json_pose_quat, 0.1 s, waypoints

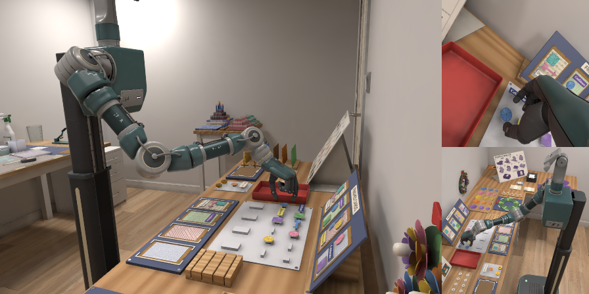R 623 65 34, 3 0 -100, 100 -5 3, 25, tips 15 20 124, 15 75 126, 7 44 74, -10 41 66, -22 39 59. Base. Camera 740 -919 420, -31 93 -21, 95 31 -4
{"arm": {"position": [0.623, 0.065, 0.034], "rotation": [0.009, 0.723, 0.691, 0.010], "gripper": 0.025, "thumb": [0.015, 0.020, 0.124], "index": [0.015, 0.075, 0.126], "middle": [0.007, 0.044, 0.074], "ring": [-0.010, 0.041, 0.066], "little": [-0.022, 0.039, 0.059]}, "base": [0.000, 0.000, 0.000]}

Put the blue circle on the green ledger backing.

{"arm": {"position": [0.623, 0.065, 0.024], "index": [0.015, 0.075, 0.125], "ring": [-0.010, 0.041, 0.065], "little": [-0.021, 0.039, 0.059]}, "base": [-0.001, 0.000, -0.001]}
